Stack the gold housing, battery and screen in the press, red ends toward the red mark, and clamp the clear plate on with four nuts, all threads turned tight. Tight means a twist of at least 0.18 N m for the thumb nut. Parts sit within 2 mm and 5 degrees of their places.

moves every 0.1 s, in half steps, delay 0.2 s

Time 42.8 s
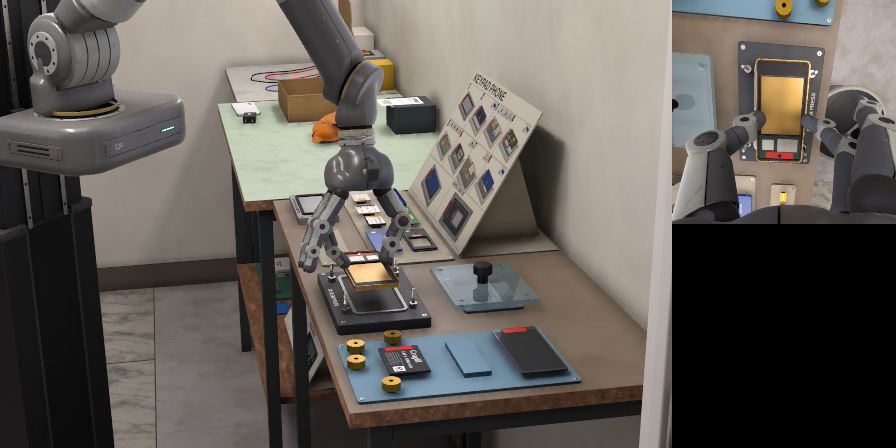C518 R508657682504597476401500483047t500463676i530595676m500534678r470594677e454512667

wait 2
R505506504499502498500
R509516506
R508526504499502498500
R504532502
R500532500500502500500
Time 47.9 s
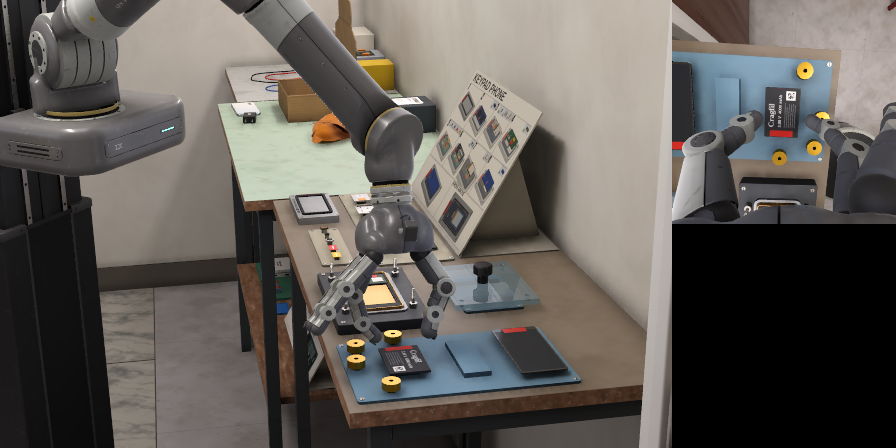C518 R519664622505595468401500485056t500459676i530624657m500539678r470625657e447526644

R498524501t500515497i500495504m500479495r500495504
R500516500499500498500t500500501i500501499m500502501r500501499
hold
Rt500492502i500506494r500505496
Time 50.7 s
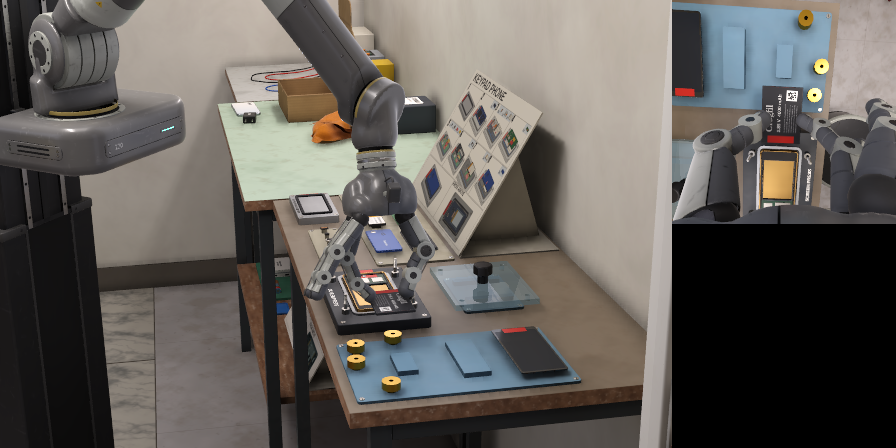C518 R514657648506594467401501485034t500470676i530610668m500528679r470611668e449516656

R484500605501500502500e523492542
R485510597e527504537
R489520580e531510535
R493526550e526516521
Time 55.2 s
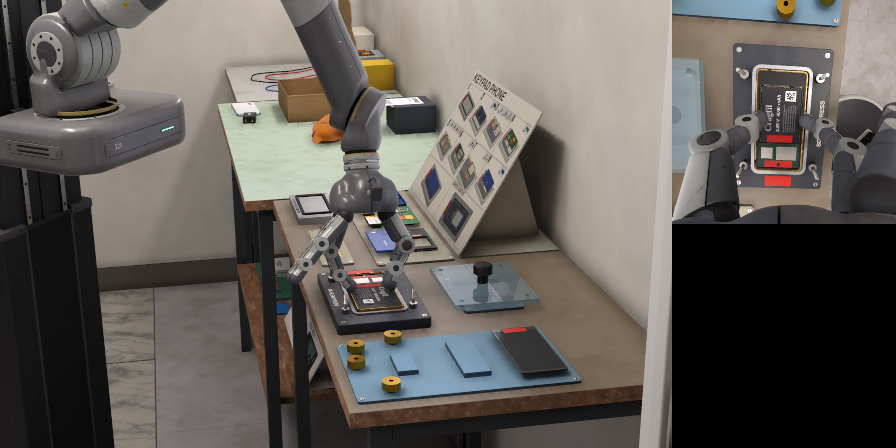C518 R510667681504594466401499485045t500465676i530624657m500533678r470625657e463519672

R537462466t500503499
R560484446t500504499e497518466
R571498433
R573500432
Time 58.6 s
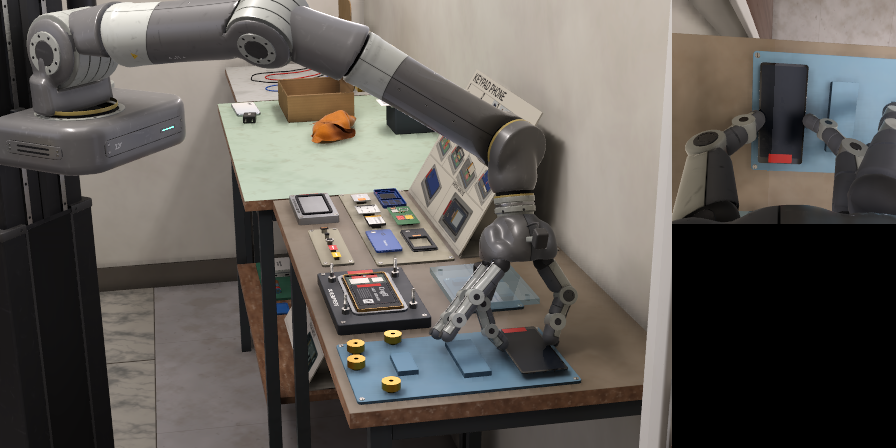C518 R565670629505594465401500485052t500461676i530624657m500537679r470625657e474559658

Rt500512500m500487500
Rt500503499i500498502m500494498r500499501
Rt500504499i500494505m500494498r500496503
Ri500493506r500495505
Rm500495499r500495504
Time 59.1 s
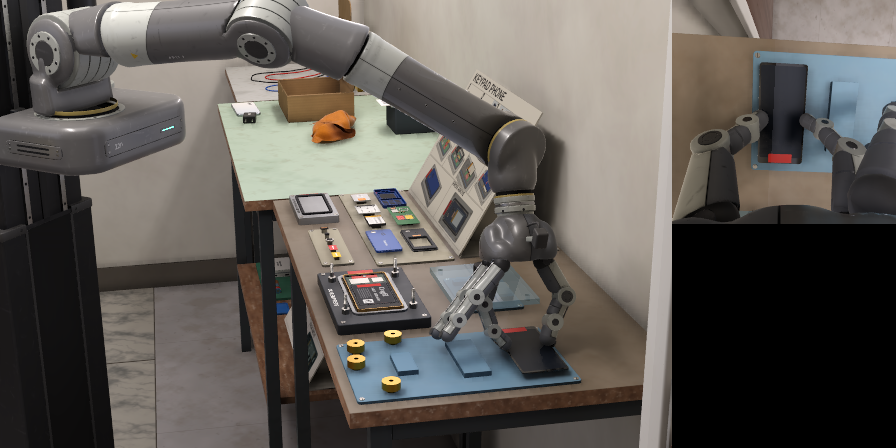C518 R565670629505594465401500485043t500466676i530624658m500532679r470624658e474559658

R500498500i500494504r500493505
R500490500
R498476501i500496503r500494504
R495454503i500496503r500495503
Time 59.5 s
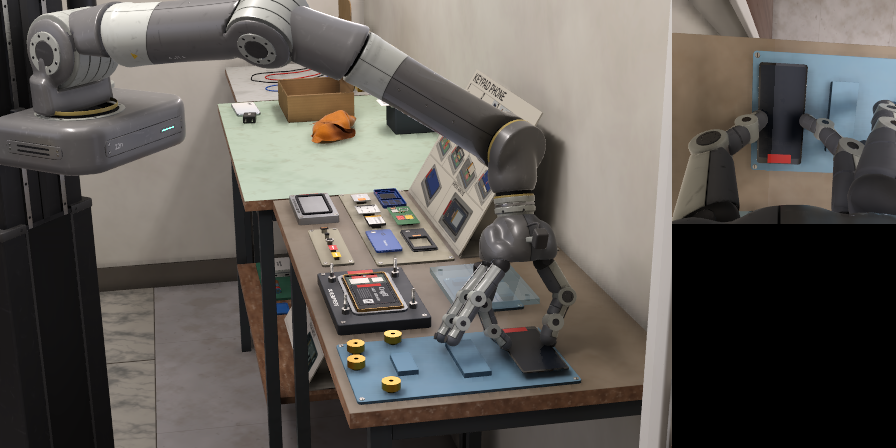C518 R565670629505594465401500485043t500465676i530615664m500532678r470616664e474559658

R488438511
R466448532
R443470555
R432488567
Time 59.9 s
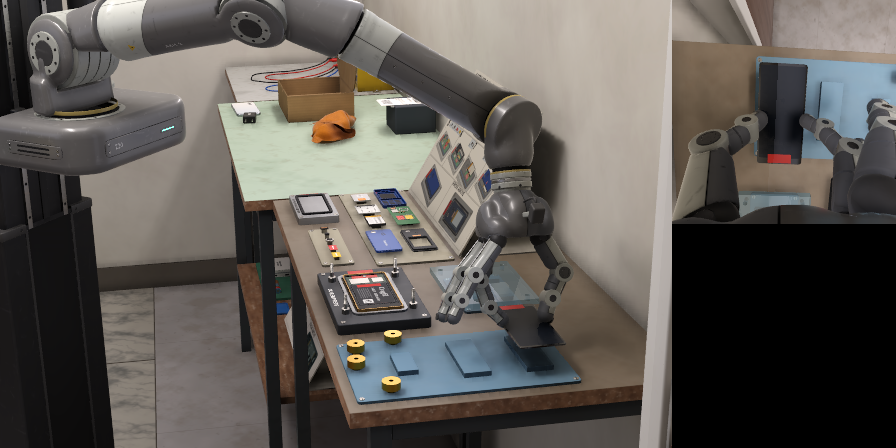C518 R563660631506594465401500485043t500465676i530611667m500532678r470611667e472552657

R430496571
R427500571e478444510
R425500572
R427500571
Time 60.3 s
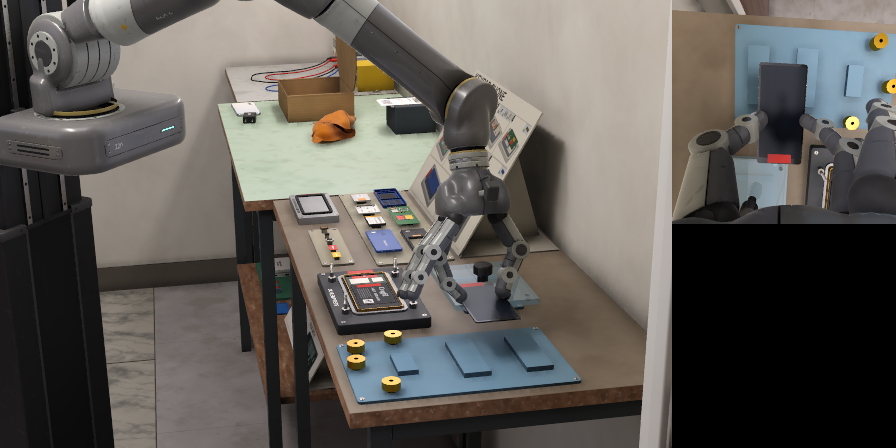C518 R550657644506593465401501485043t500465676i530611668m500532678r470611667e466535659

R427500571
R428500572
R428500572
R429500570e489468527
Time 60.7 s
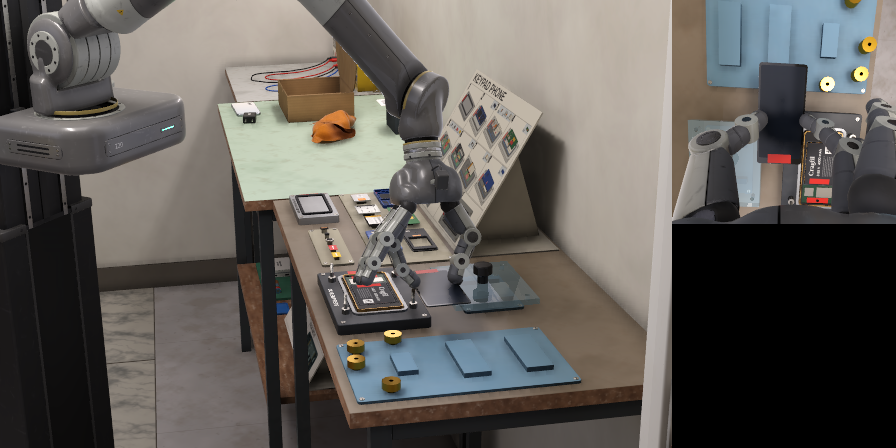C518 R532657662506593465401501485043t500465676i530611668m500532678r470611667e462523664

R429502570
R434506563
R444508557501500502500
R463516534
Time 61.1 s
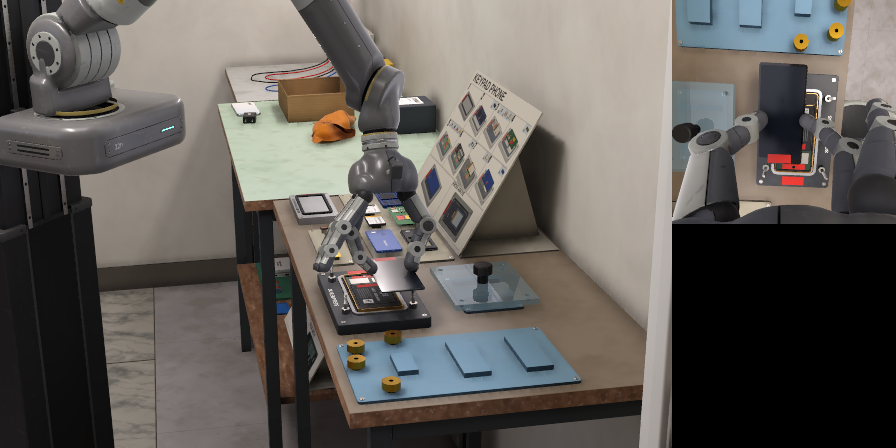C518 R516658677506594465401501485043t500465676i530611668m500532678r470611667e460515671

R483520514
R495516503
R499504503501500502500
hold
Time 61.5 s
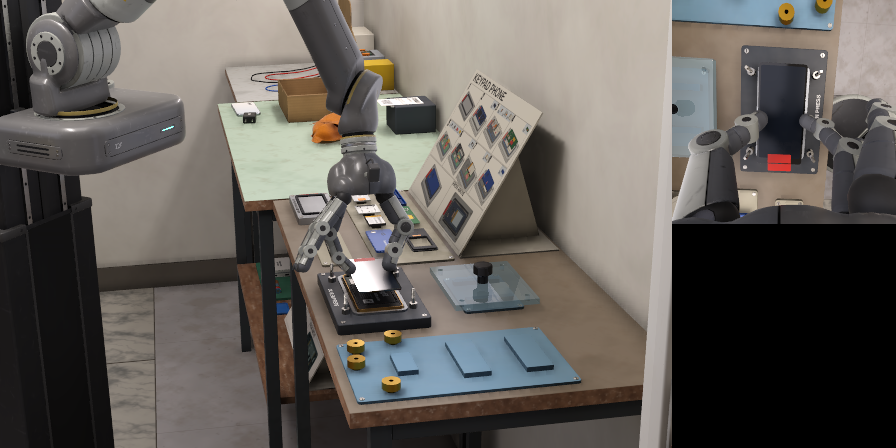C518 R509661684506594465401500485043t500465676i530611668m500532678r470611667e461514676

hold
hold
hold
R500500500
hold
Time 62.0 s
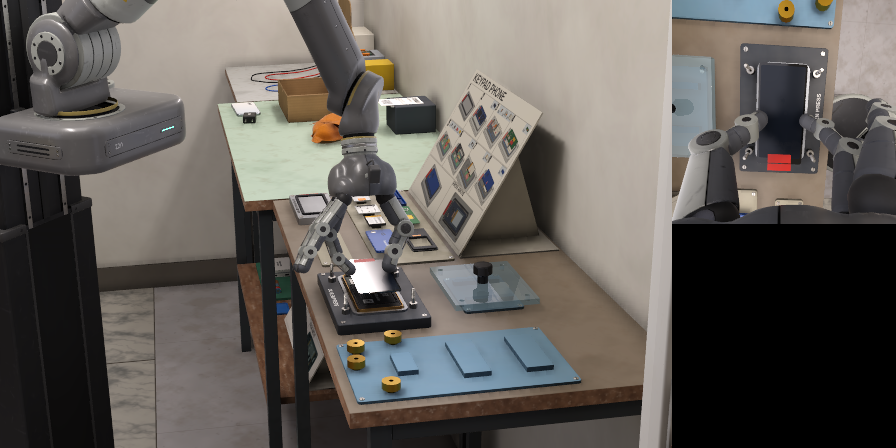C518 R509661684505594466401500485043t500465676i530611668m500532678r470611667e461514675

hold
R500508500
R500518500502500499500
R500524500
R499524498
R499518498
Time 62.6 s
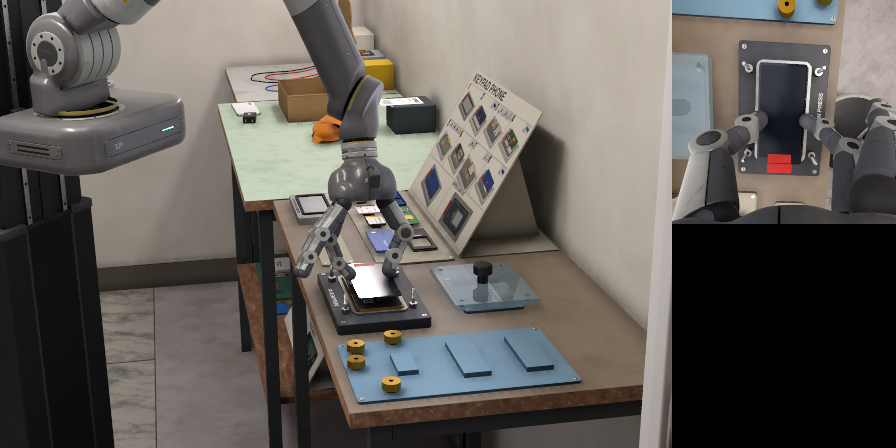C518 R509663684505594466401500485043t500465676i530611668m500532678r470611667e462515675

R500510500
R500504500
hold
hold
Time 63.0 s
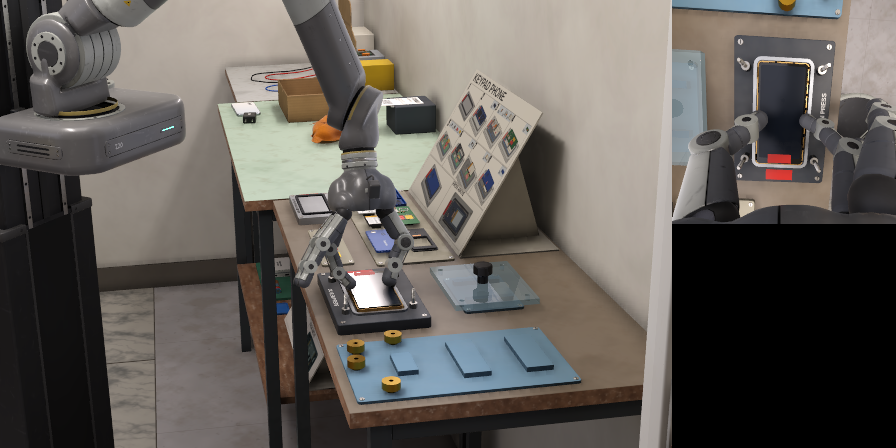C518 R509667684505594466401500485043t500465676i530611668m500532678r470611667e464518675

Rt500503499i500501499m500496499r500501500
Rt500500499i500506495m500499500r500506496
Rt500497500i500512491m500503500r500512491
Rt500496500i500512491m500505500r500512491
Rt500496500i500509493m500506500r500509493
Rt500495500m500506500
Rt500495501m500507501
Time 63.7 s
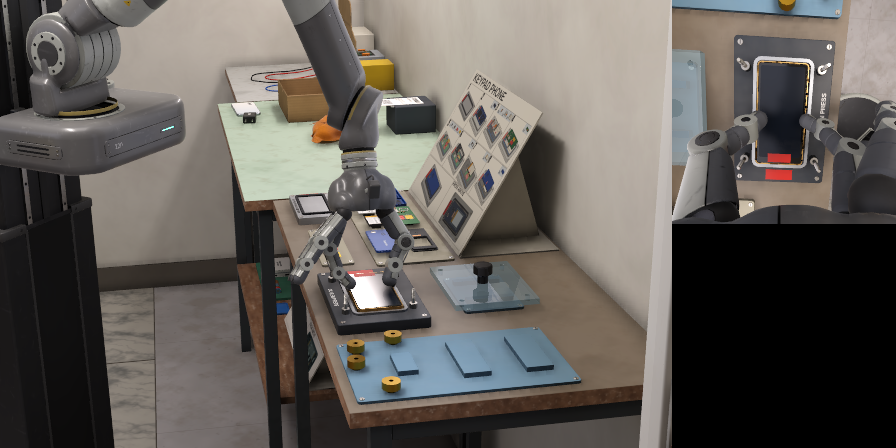C518 R509667684505594466401500485044t500465675i530621660m500532678r470621660e464518675

Rt500494501m500504501
Rm500500501
Rt500494501m500498500
hold
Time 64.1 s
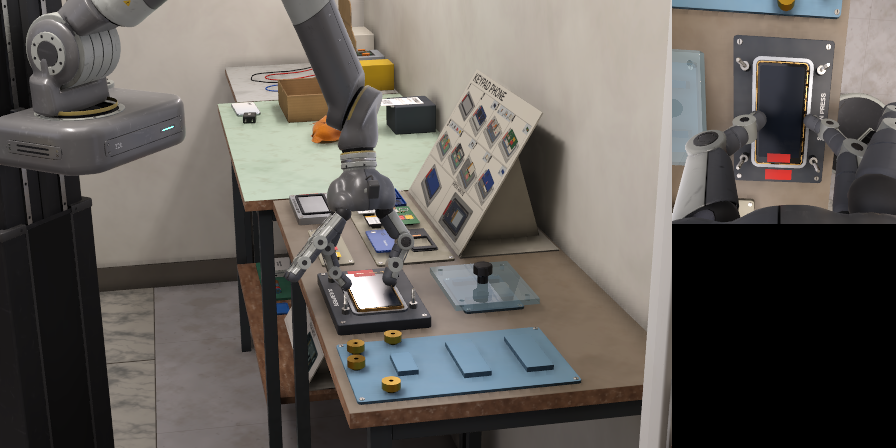C518 R509667684505594466401500485052t500463675i530625657m500538678r470625657e464518675

Rt500493501
hold
R503496501
R503488501t500493502e492494496
R503468501t500497501e482480495
R502442499500498500500t500502500e466462496
R512440499501488502500t500504499
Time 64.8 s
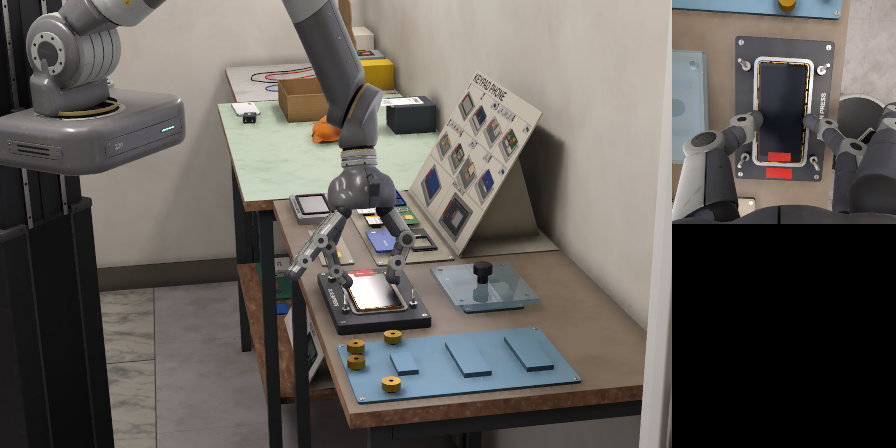C518 R509666684506594466401500485055t500458676i530625657m500537678r470625657e464517675

R526464502505474504500
R538486503506466506500
R538496503506464506500
R537500504507464503500
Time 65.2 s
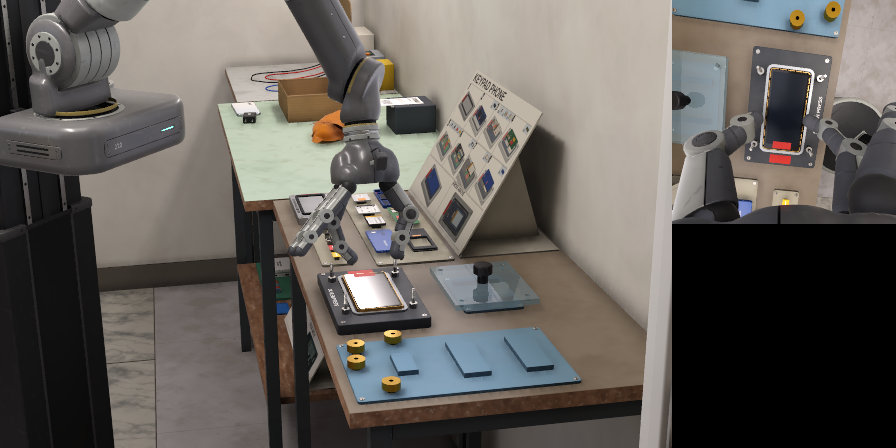C518 R511656684507594468402500478054t500459676i530625657m500537678r470625657e457511673

R537500504506464501500
R537500502504464502500
R536500503504464502500
R538500503504464499500e498524465
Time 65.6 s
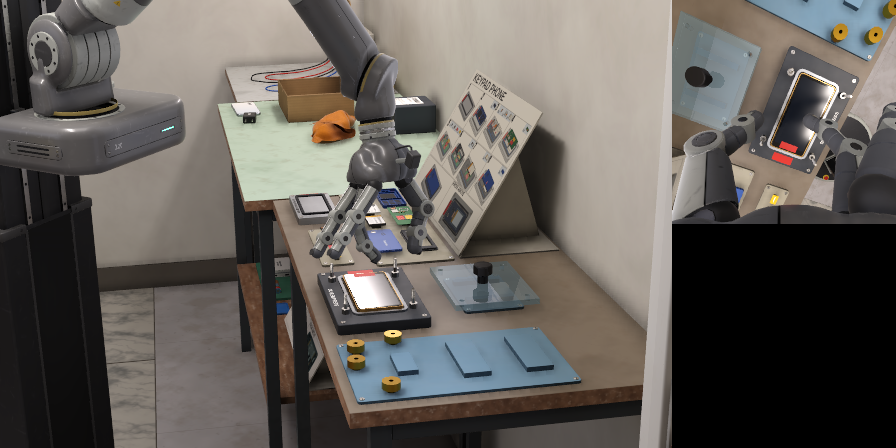C518 R521655685513596475414498449053t500460676i530625657m500537678r470625657e457515667

R537500504504464499500e498526465
R537500502504464499500e499526469
R538500503503464498500e497526471
R537500504502464496500e500528471
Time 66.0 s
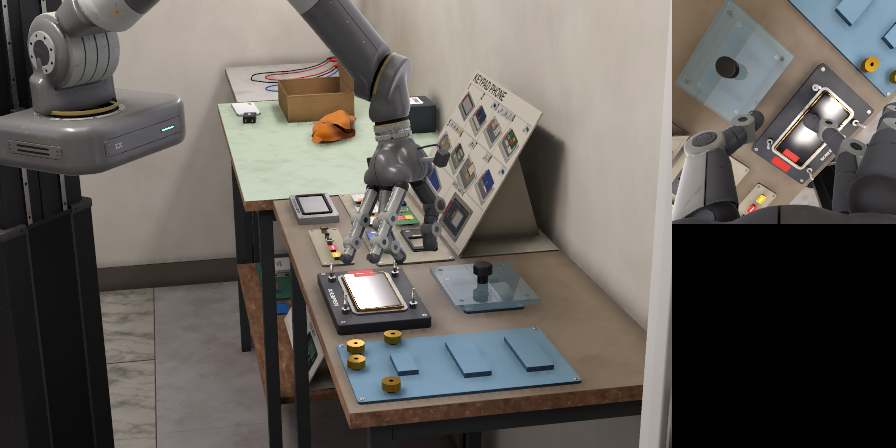C518 R529655686517597482432499427053t500460676i530625657m500537678r470625657e457520660

R537500504501464497500e498528472
R537500504501464497500
R538500503501464494500
R537498504501464494500
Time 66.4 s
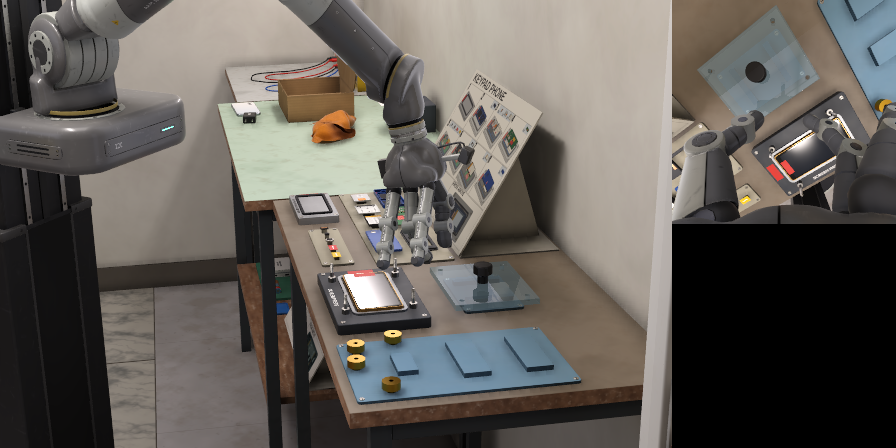C518 R538655687522597489455500411053t500460676i530625657m500537678r470625657e457526654

R536500503499464496500
R537500502498464494500
R537500504500464493500
R536502503500466493500
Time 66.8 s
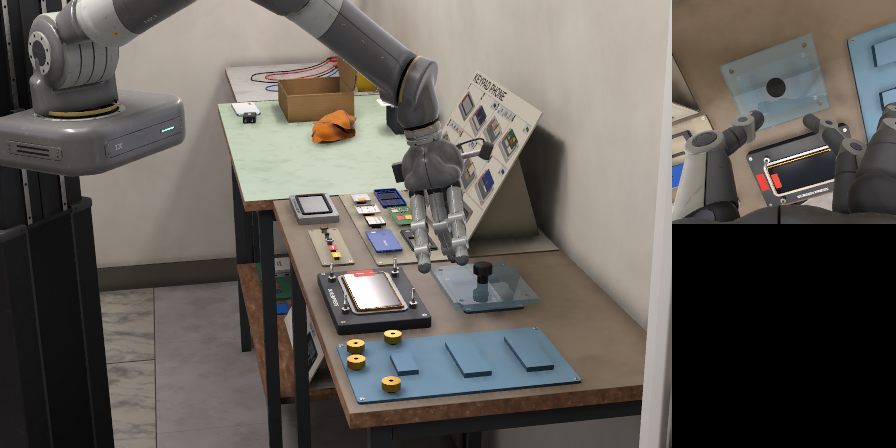C518 R546655688527596496481501402053t500460676i530625657m500537678r470625657e457533649

R534502504500468493500
R526508502498474494500
R516516502499484496500
R506516501501494497500
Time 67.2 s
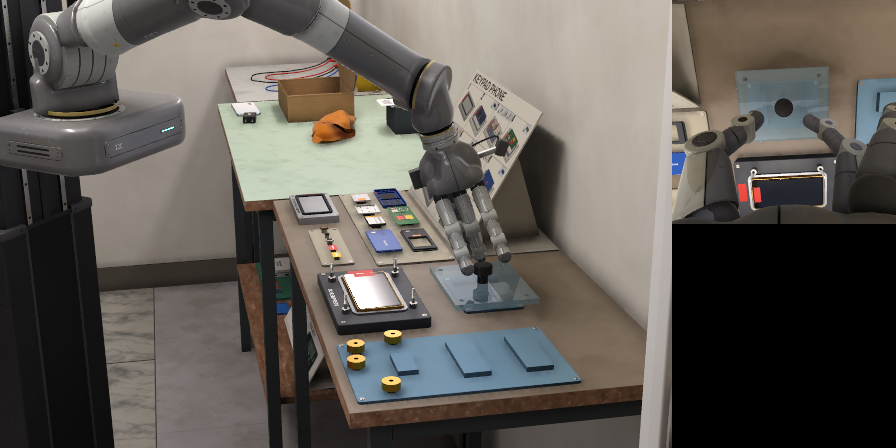C518 R554655689531595504508501400053t500460676i530625657m500537678r470625657e458541644

R503508501
hold
hold
hold
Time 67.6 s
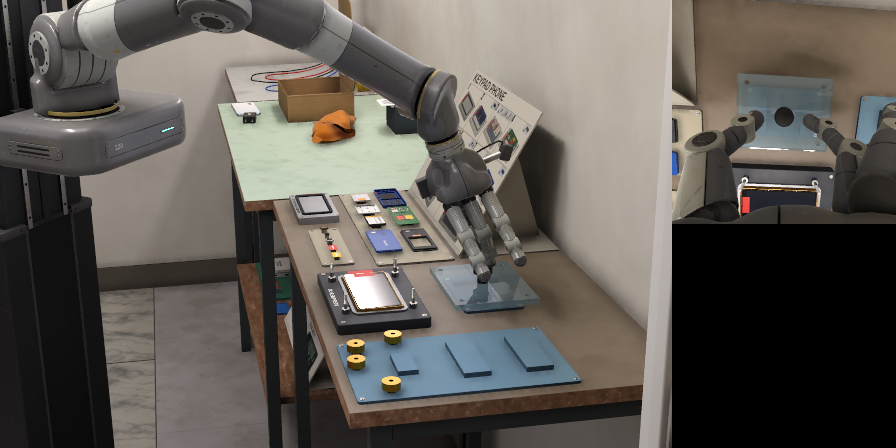C518 R556658689533594506516500401053t500460676i530625657m500537678r470625657e458545643

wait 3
R499508498t500502500m500497500
R499516496499500498500t500509498i500497502m500486497r500496503e502512496
R501524497t500502500i500499500m500496499r500499500e505518497
R499528498t500510498i500496503m500486496r500496503e506518498
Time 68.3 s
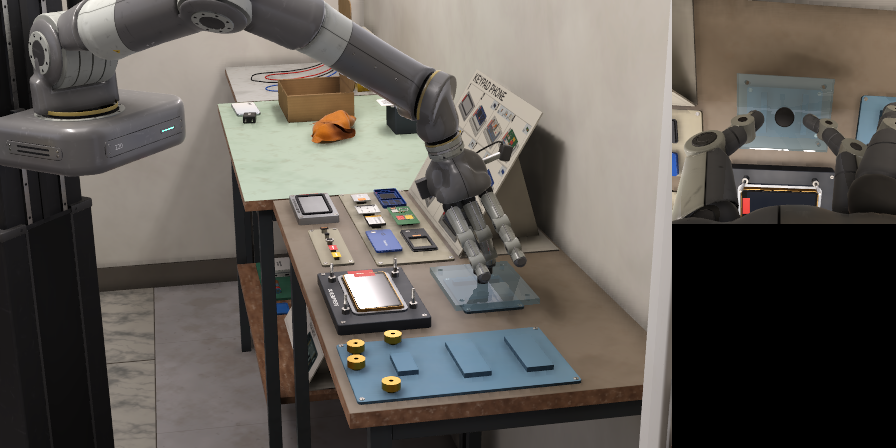C518 R556659689533594505515500401052t500461676i530625657m500536678r470625657e459545643

R500524500t500499501i500502498m500505502r500503498
R500516500
Ri500503498m500508502
hold
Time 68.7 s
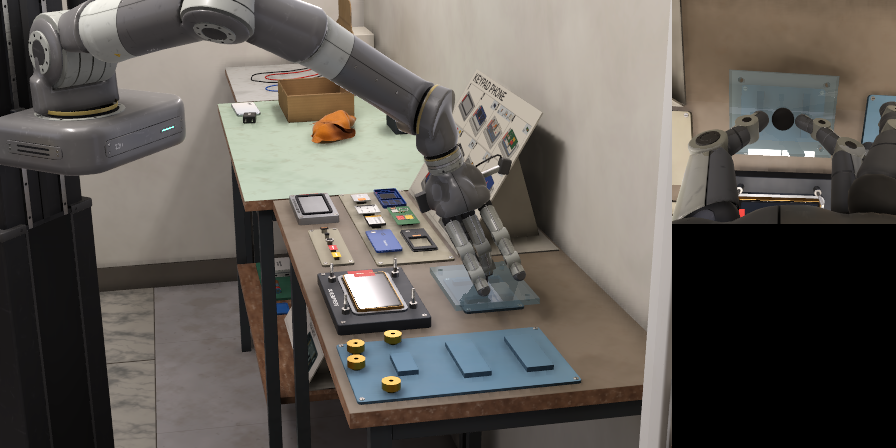C518 R556664689534594505516500401035t500467675i530622659m500526676r470622659e460549643

R500500500
hold
Rt500504500m500496500
Rt500512500m500488500
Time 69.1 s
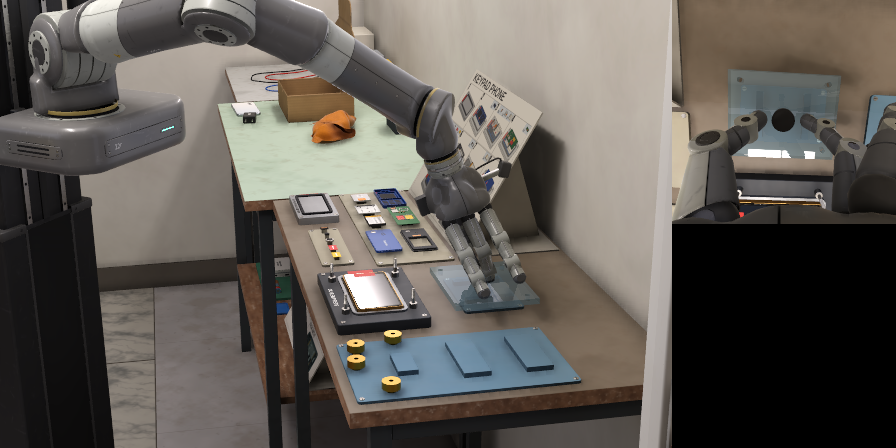C518 R556665689534594505515500401045t500465676i530625656m500533678r470625657e460549643

Rt500512500
Rt500504499m500495499
Rt500511496i500497503m500484494r500497503
Rt500519493i500493506m500472488r500493506
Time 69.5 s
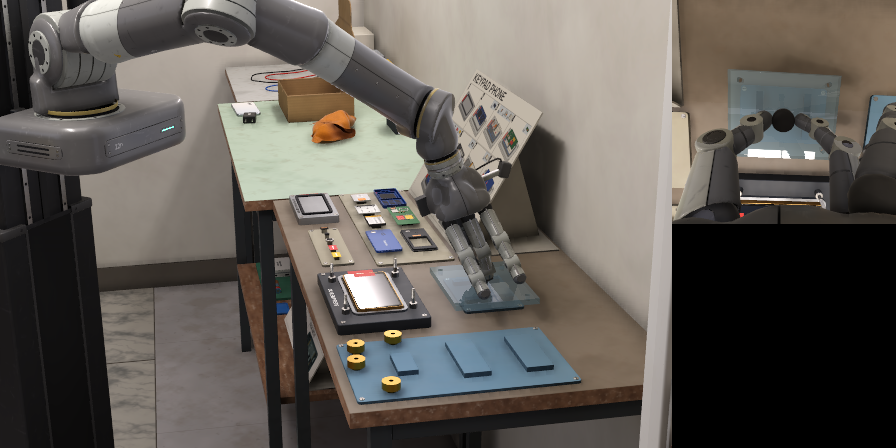C518 R556665689534594505515500401028t500473676i530625657m500524678r470625657e460549643

Rt500525490i500492507m500465483r500491508
Ri500492506m500465483r500492507
R498496501t500525489i500492506m500464482r500492506
R500486500t500525490i500492506m500464483r500492506
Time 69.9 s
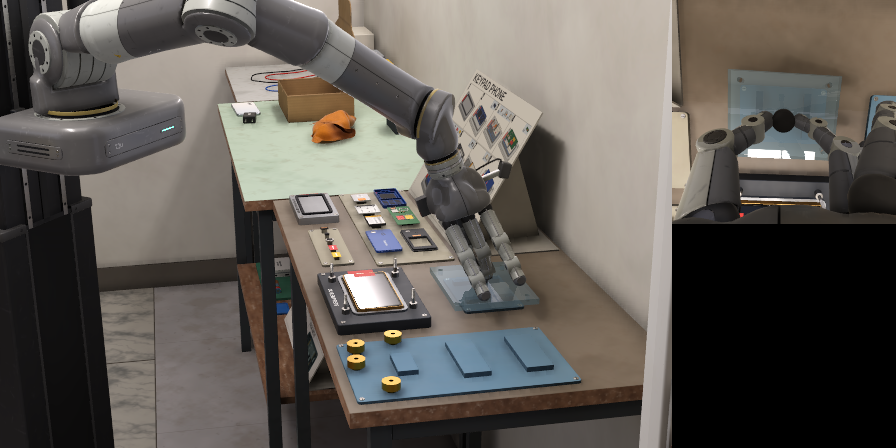C518 R556665689534594505516500401024t500475675i530618663m500522677r470618663e460549643

R500472500t500524490i500492505r500494504
R494448499i500492505r500495503
R483432499
R452442493i500494503m500465483r500496502
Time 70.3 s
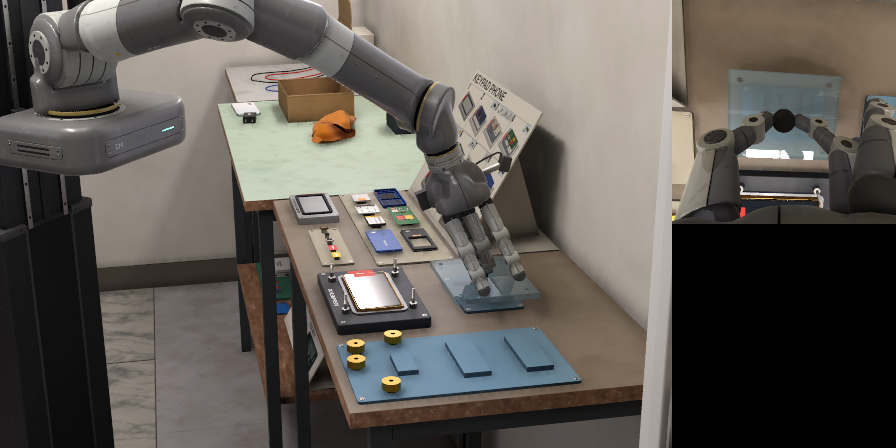C518 R556662689534594505515500401024t500475675i530608670m500522677r470609669e459547643

R418466485r500495503e442450474
R400484483t500523491i500495503m500465484r500494503e434456470
R396494485i500495503r500495503e434456474
R396500485e437460477
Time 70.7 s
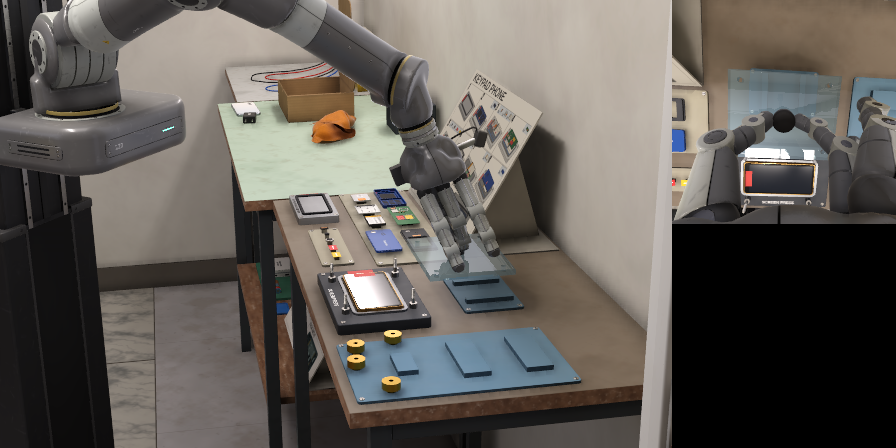C518 R543651687534594505515499401024t500475675i530602673m500522677r470604672e450536640

R396500485i500498501m500466484r500496502e434462481
R401500485r500498501e437468485
R412504487e446476488
R442510493t500522491r500499500e467490491
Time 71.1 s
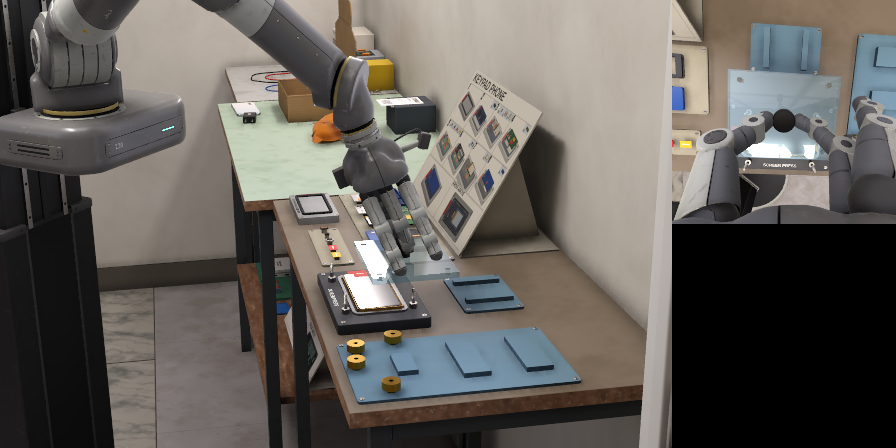C518 R521651684534594505515499401024t500475675i530598676m500522677r470599675e435527635

R472514497
R489510498499500503500
Rr500498501
R500498500501500502500
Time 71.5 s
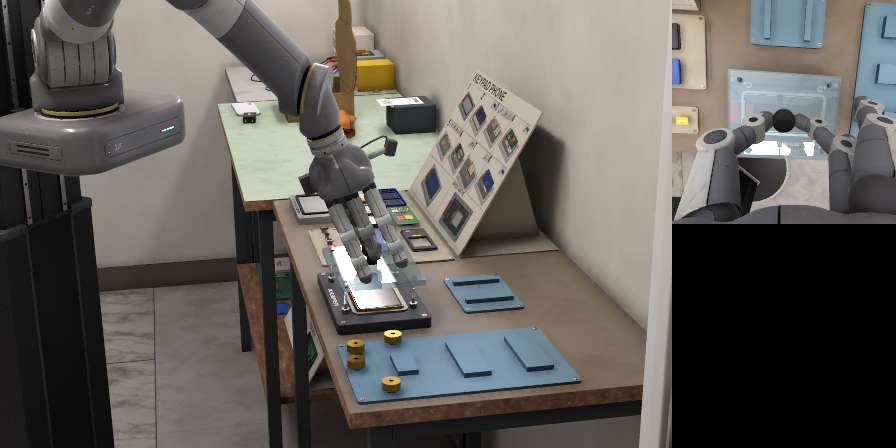C518 R510653682534594505515500401024t500475675i530598675m500522677r470597675e427524632

hold
hold
hold
hold
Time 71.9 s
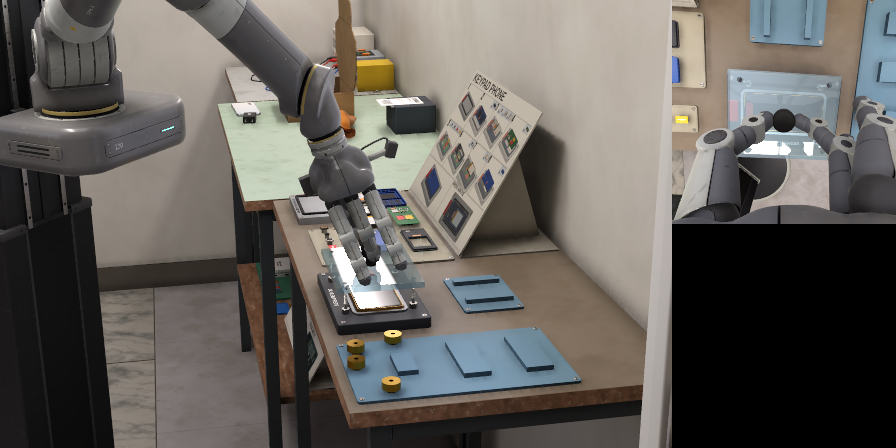C518 R510654682533594505515500401024t500475675i530598675m500522677r470596676e427524632

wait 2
R498504501497500499500
R500510500496500498500
R500512500
R500512500
R497514499
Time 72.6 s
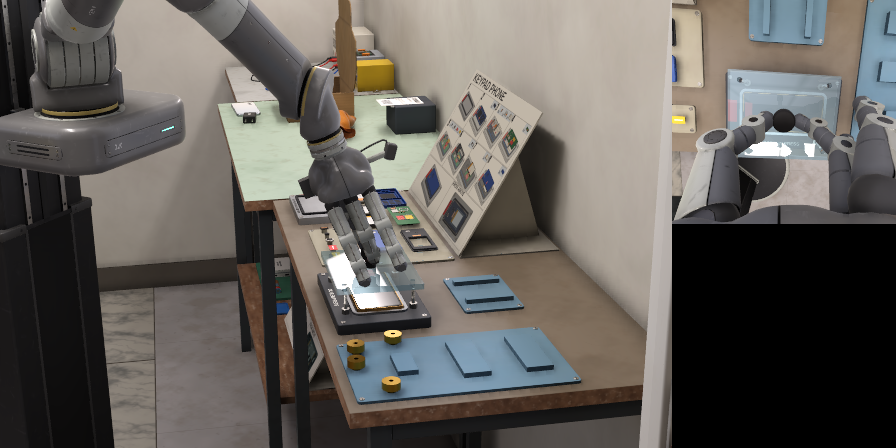C518 R510655682534594504515499401024t500475675i530598675m500522677r470595676e429525632

R498516501
R500516500
R500516500
R498514501e504518492
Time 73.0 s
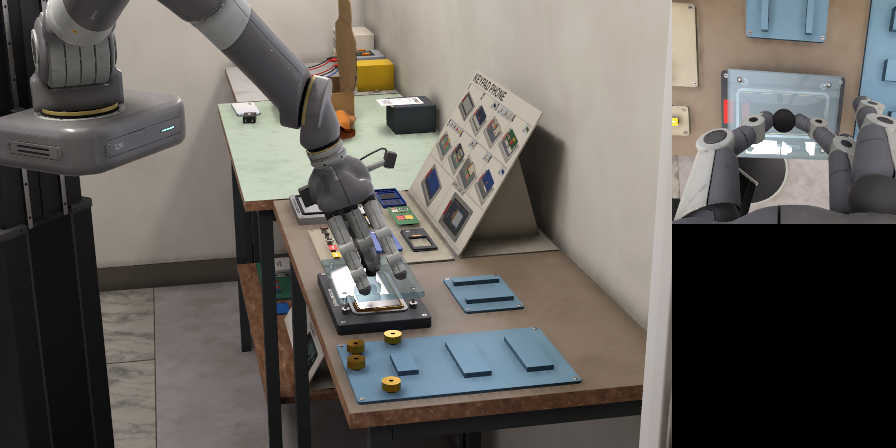C518 R509659682534594504515498401024t500475675i530598675m500522677r470595676e430527631

R500510500
hold
hold
hold
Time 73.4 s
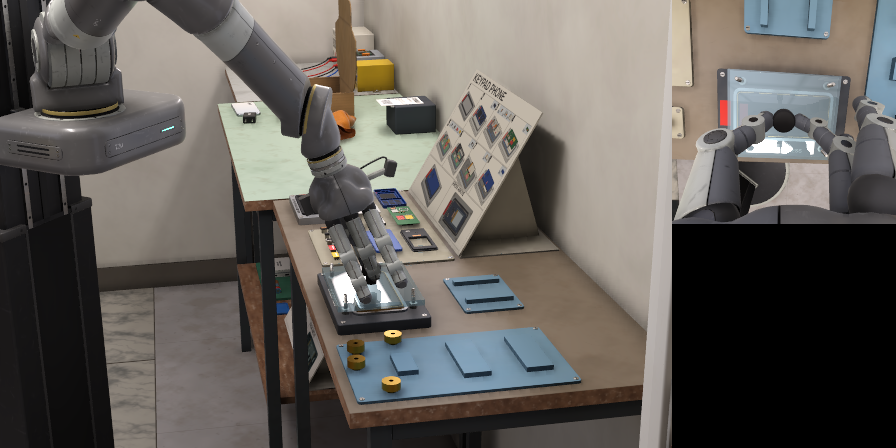C518 R510662682534594504515498401024t500475675i530598675m500522677r470595676e432531630

R498500501t500517494m500474489r500499500
Rt500506498m500491497
Rt500499500m500501500r500501500
Rt500498500m500502500r500501500
Rt500497500m500502500
Rt500496500m500503500
Rt500493500i500513492m500506500r500514492
Rt500495500i500516490r500521487
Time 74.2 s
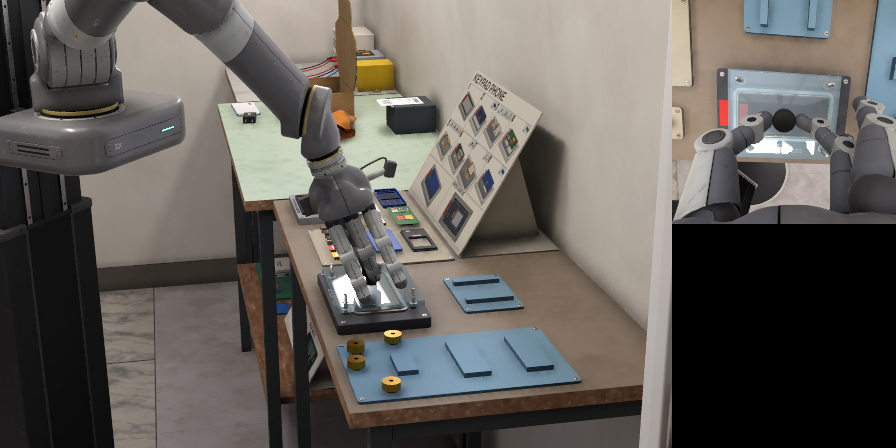C518 R509662682534594504515498401029t500473675i530598675m500525677r470596676e432531630

Ri500516490r500520487
Ri500516489r500515489
Ri500512491r500510492
Ri500508493r500507494
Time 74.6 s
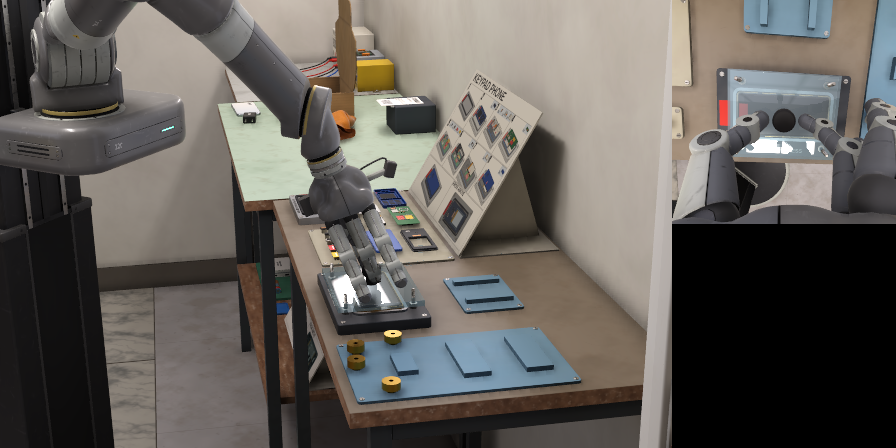C518 R509662682534594504515498401040t500467675i530612667m500531678r470613666e432531630

Ri500504496
Rr500502498
hold
Rr500501499
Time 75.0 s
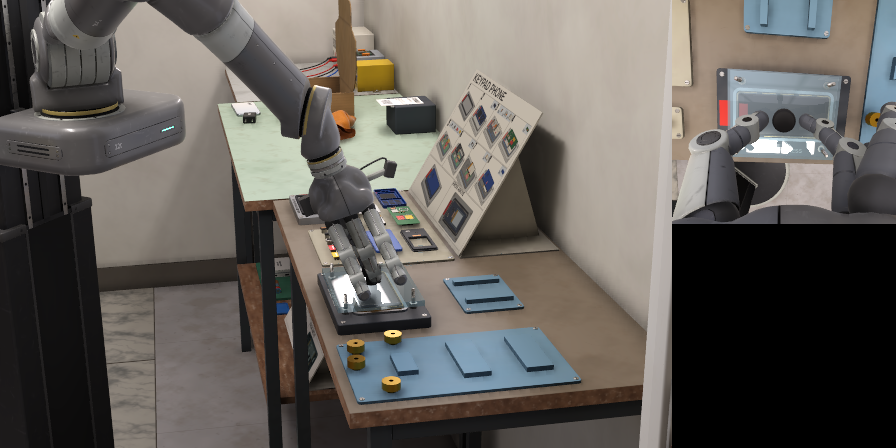C518 R509662682534594504515498401041t500467675i530623659m500531678r470623658e432531630

R500492500
R500482500
R500468500
R500456500e481462515
